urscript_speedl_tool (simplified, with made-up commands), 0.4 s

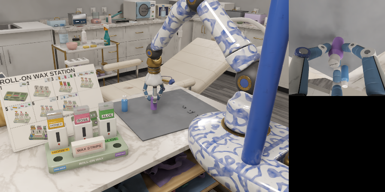R 54 525 1185, 3 99 12, -83 9 -55, 27, tips 0 -22 146, 18 10 146, -19 11 146. Base. Camera 622, 0 39 92, 100 -1 0

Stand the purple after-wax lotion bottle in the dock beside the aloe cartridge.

speedl(in_tool([0.027, 0.017, -0.006, 0.00, 0.00, 0.00]), a=5)
rq_move(233)
set_thumb([0.000, 0.000, 0.000])
set_index([0.000, 0.000, 0.000])
set_middle([0.000, 0.000, 0.000])
set_base([0.000, 0.000, 0.000])
